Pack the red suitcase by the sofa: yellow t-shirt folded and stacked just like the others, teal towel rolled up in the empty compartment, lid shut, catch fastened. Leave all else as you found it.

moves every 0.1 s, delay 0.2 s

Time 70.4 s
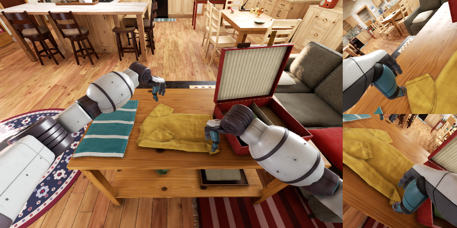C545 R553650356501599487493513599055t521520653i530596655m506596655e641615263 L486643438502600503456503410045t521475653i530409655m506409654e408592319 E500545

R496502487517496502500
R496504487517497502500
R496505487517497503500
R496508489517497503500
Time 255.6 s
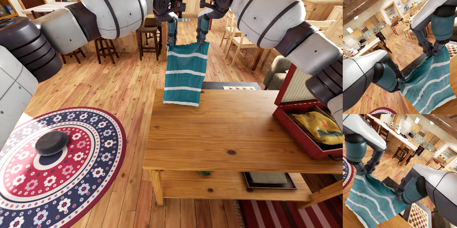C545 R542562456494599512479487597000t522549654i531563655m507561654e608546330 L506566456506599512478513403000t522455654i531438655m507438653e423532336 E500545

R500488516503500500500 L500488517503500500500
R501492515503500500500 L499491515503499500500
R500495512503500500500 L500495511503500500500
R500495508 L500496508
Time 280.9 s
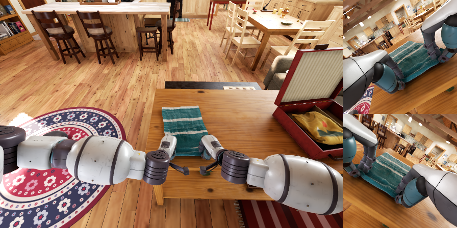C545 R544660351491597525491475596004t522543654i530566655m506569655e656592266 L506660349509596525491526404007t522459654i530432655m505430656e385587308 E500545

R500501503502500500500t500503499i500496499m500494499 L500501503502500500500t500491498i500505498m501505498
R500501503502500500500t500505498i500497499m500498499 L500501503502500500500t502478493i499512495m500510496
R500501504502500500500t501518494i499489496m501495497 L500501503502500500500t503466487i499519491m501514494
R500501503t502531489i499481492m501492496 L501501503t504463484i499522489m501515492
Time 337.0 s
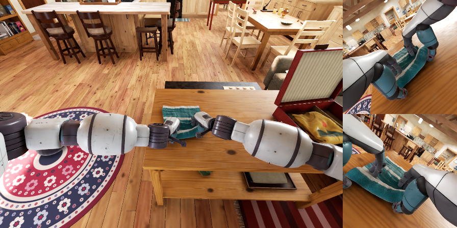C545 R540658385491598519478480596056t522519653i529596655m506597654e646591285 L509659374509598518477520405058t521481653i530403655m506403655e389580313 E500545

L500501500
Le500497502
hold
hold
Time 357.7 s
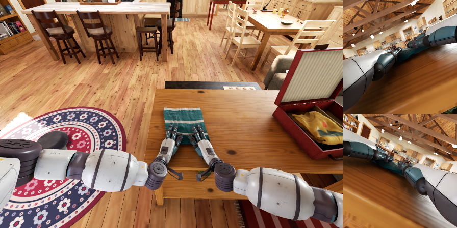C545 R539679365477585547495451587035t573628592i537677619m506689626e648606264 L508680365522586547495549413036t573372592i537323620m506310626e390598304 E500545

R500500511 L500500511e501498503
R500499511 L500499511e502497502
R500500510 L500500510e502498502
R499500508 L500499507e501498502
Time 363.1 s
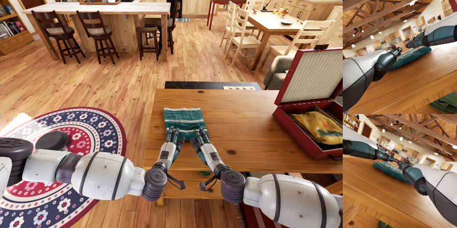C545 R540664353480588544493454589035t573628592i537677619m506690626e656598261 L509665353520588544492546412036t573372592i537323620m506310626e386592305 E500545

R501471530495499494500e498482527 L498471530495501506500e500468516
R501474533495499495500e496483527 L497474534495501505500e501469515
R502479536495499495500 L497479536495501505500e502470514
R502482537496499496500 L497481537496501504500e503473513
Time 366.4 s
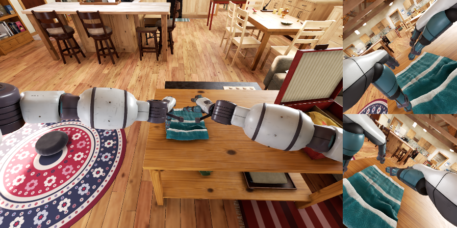C545 R543643397497596526482474595072t592560636i532648645m506657648e645581293 L504644397503597526481526405119t521514652i530370654m506370655e392561321 E500545

Rt475475496
Rt487490497i500498501
Rt492499499i500494501m499497500 L500500501t500496501i500502501m500502500
R500500502t494507500i500491501m499494500 L500500502t500493502i500505501m500505500
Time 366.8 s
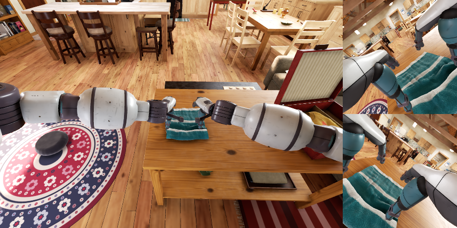C545 R543643397497596526482474595119t528490653i530630653m506631654e645581293 L504644397503597526481526405119t521514652i530370654m506370655e392561321 E500545

R500500505499500500500t498511501i500489501m500491500 L500500505t500490501i500508501m500508500
R500500508t500511500i500490500m500490500 L500501507499500500500t500489501i500509500m500510500
R500500510498500500500t500510500i500490500m500489500 L500501510498500500500t500490500i500510500m500511500
R500501511498500500500t500511500i500489500m500489500 L501500511498500500500i500510500m500511500
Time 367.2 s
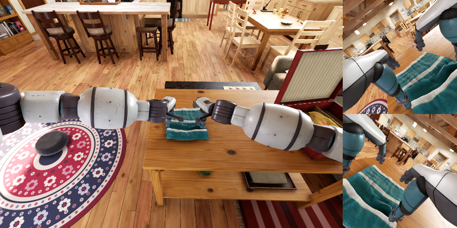C545 R543643398497597525482474595104t522497653i530619655m506624654e644581294 L504644398503597526480526405110t521507653i530378655m506376655e392561322 E500545

R500500513498500500500t500511500i500489500m500489500 L500499513498500500500i500510500m500511500
R501500513498500500500t500511500i500489500m500489500 L500500513498500500500t500499498i500511500m500511500
R501500514498500500500t500511500i500489500m500489500 L500500514498500500500t500496499i500511500m500511500e506494505
R500501513498500500500t500510500i500489500m500489500 L501501513498500500500t500492500i500511500m500511500e507494505
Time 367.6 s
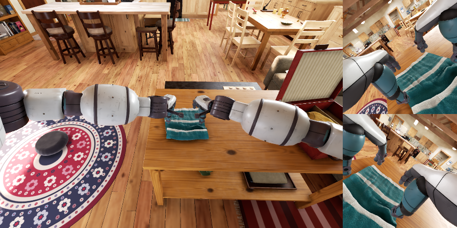C545 R543643403497597523482477596077t522510653i530605655m506610654e642580297 L504644403503597523480523405087t521497654i530390655m506390655e394560323 E500545

R499501513498500500500t500509500i500489500m500489500 L500500513498500500500t500490500i500511500m500511500e507495505
R500500514498500500500t500509500i500495500m500489500 L500501513497500500500t500489500i500511500m500512500e506497504
R500501513497500500500t500508500i500495500m500489500 L500501514t500489500i500506500m500511500e506497504
R500501513497500500500t500501500i500497500m500499500 L500501513498500499500t500489500i500505500m500505500e507497504
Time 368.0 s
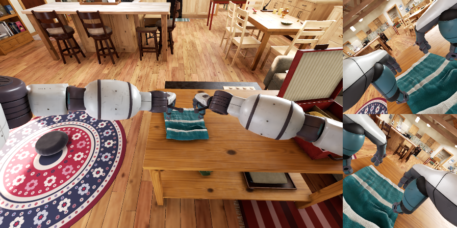C545 R543643408497598520482480596052t522522653i530592655m506596654e639579300 L504644408503598520480520404065t521489653i530404655m506404655e397558325 E500545

R500500513498500500500t501511498i500488498m500497499 L500500513497500500500t500489500i500504500m500503500
R501501514498500500500t499500500i500498500m500498500 L500502513497500500500t500501500i500502500
R501502514497500500500t500501500i500499500m500499500 L501502513497500500500t501494499i500508499m500504499
R500503514497500500500t500510498i500495499m500496499 L500504513497500500500t500499500i500501500m500501500
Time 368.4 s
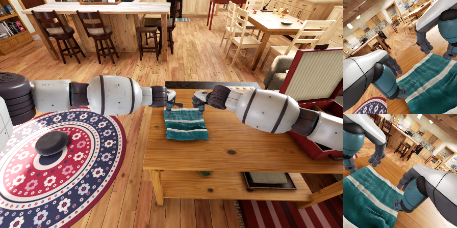C545 R543644413497599516481484597037t522530653i530584654m506590654e636578304 L504645413503599516480516403044t521476653i529411655m506412655e400557327 E500545

R499503513497500500500t500500501i500502500m500499500 L501502514497500500500t500495500
R500504513496500500500t500498501e491495510 L500504513496500500500t500496500i500501500m500501500
R500503513496500500500e490494511 L500503513496500500500t501488498i500507498m500504499
R500504512496500500500t500497500e490495510 L500504512496500500500t500498500i500499500m500499500
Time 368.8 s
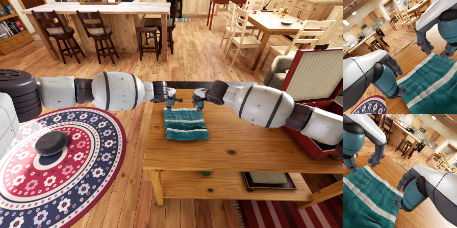C545 R543645418497599511481488598031t522533653i530583654m506587654e633577308 L504646418503599511480512403040t522474653i530414655m506413654e404556329 E500545

R500506510496500500500 L500505511496500500500
R500506509496500500500 L500506509496500500500
R500506508497500500500 L500507507496499500500
R500509505498500500500 L500510505
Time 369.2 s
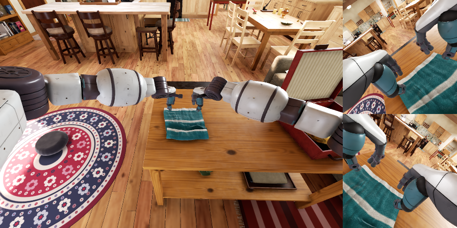C545 R543647422497600506481494598038t521529653i530587654m506587654e629576311 L504648422503600506480506402034t522469653i530415654m506414654e407556330 E500545

R500511503 L500512503e506504502
R500513502 L499513502
R501512502 L500512502
R500511501 L500511501
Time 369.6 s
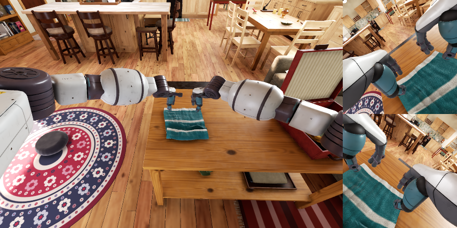C545 R543651424497600502481497598038t521529653i530587654m506587654e627577313 L504652424503600502481503402037t522470653i530413655m506413654e410557331 E500545

R500510500 L500509501
R500507500 L500506500
R501505500 L500505500
hold
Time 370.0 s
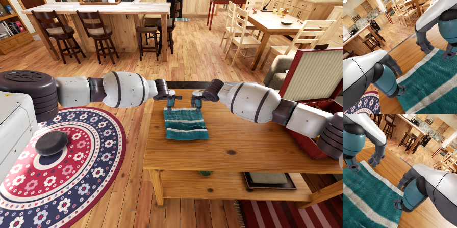C545 R542655425497600503481497598038t521529653i530587654m506587654e625579312 L504656425503600502481503402037t522470653i530413655m506413654e411560331 E500545

hold
hold
R499501500 L500501499
R498502500 L499501498
R497503499 L498503496
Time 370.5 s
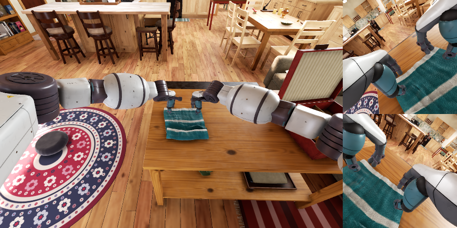C545 R543656425497600503481497598038t521529653i530587654m506587654e625580312 L504657425503600502481503402037t522470653i530413655m506413654e412561331 E500545

R497503498 L498504496
R497505498 L498506496
R497507499 L498507497
R498508500499500500500 L499507499
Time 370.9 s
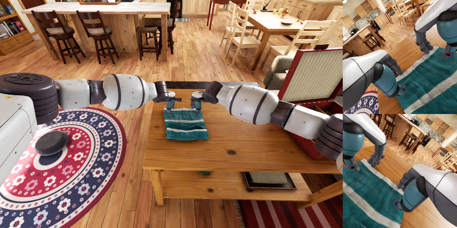C545 R542657424497600503481497598038t521529653i530587654m506587654e625581312 L504659423503600502481503402037t522470653i530413655m506413654e411562330 E500545

R499507500e498499502 L500507500
R500505500 L500504501499501500500
R500503500 L500503500e502497501
R500503500 L500502500
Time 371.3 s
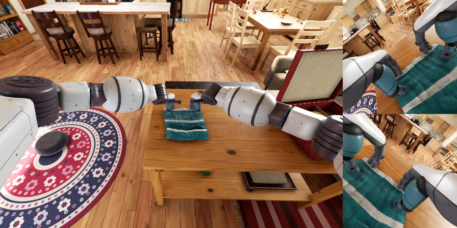C545 R541660424497600502481498598038t521529653i530587654m506587654e624581313 L503661423503600502481503402038t522471653i530413655m506413654e411563330 E500545

Lt499501500
Rm500500501
hold
Lt500502500m499500500
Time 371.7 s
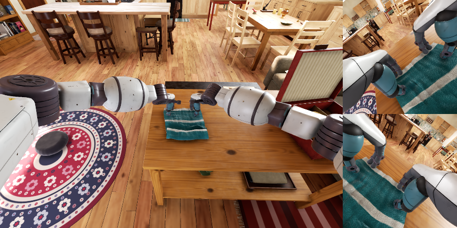C545 R541660424497600502481498598038t521529653i530587654m506587655e623581313 L503662423503600501480502402037t521470653i530413655m506413654e411562331 E500545

Rt500503500i500497500m500497500 Lt500498500i500504500m500503500
Rt500505500i500496500m500494500 Lt500496500i500505500m500505500
Li500505500
Rt500505500i500496500m500494500 Lt500496500i500505500m500505500
Rt500504500i500496500m500494500 Lt500496500i500505500m500505500
Rt500504500i500496500m500494500 Li500505500m500505500
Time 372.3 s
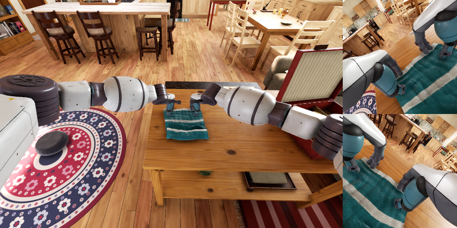C545 R541660424497600502481498598030t521532653i530584654m506582655e623581313 L503661423503600501480502402030t521468653i529418655m506417654e411562331 E500545

Rt500504500i500496500m500494500 Lt500496500i500506500m500505500
Rt500505500i500496500m500494500 Lt500496500i500506500m500505500
Rt500505500i500496500m500494500 Lt500496500i500506500m500505500
Rt500505500i500496500m500494500 Lt500496500i500506500m500505500
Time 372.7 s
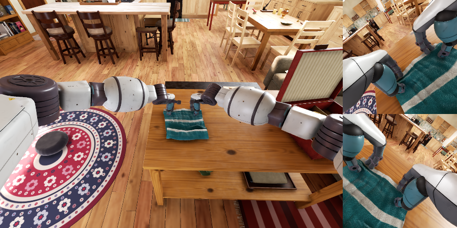C545 R541660424497600502481498598021t521535653i530579654m506575655e623581313 L503661423503600501480502402021t521464653i529424655m506423654e411562331 E500545

Rt500506500i500496500m500494500 Lt500495500i500506500m500505500
Rt500506500i500496500m500494500 Lt500495500i500507500m500505500
Rt500506499i500496500m500494499 Lt500495500i500507499m500505500
Rt500506499i500496500m500494499 Lt500495500i500508499m500505500
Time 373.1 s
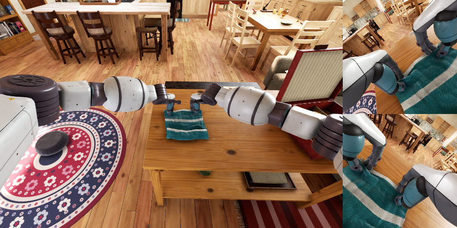C545 R541660424497600502481498598010t522540654i529574654m506568655e623581313 L503661423503600502480502402010t522460653i529431655m506429655e411562331 E500545

Rt500507499i500495500 Lt500494500m500506500
Rt500503500i500495500m500495500 Lt500498499m500506499
Rt500501500i500495500m500499500 Li500504499m500507499
Ri500494500m500499499 Lt500488497i500508497m500504498
